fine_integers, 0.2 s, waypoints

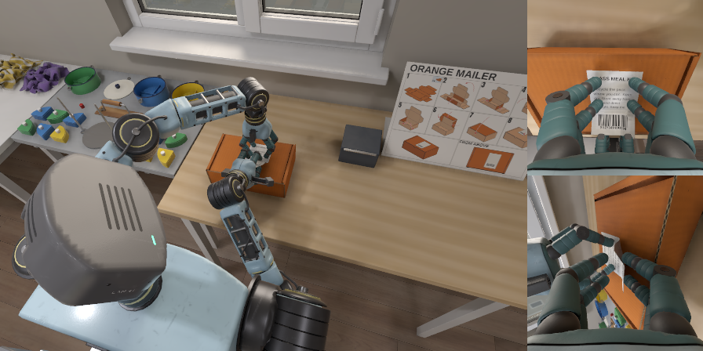R 502 -11 110, 84 1 -54, -54 -1 -84, 17, tips 18 -16 131, 19 17 131, -19 20 131, -19 -17 131. L 572 -9 95, 1 0 -100, 2 -100 0, 35, tips 19 25 131, 19 -26 131, -19 -26 132, -19 26 131. Base. Camera -9 -245 821, 54 22 -81, 28 -96 -7
50231,-1056,11006,-16269,16002,-8740,1706,1833,-1645,13115,1857,1681,13139,-1857,1960,13091,-1857,-1653,13083,57158,-942,9495,-31399,-293,-143,3483,1851,2536,13109,1857,-2567,13114,-1857,-2584,13176,-1857,2590,13106,0,0,0

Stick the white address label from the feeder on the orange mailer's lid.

49693,-1051,10945,-16292,15999,-8710,1696,1833,-1719,13111,1857,1727,13150,-1857,1460,12991,-1857,-1593,13117,57223,-926,8706,-31392,-276,-9,3522,1861,2591,13100,1857,-2540,13106,-1857,-2494,13184,-1857,2512,13149,15,-8,-4
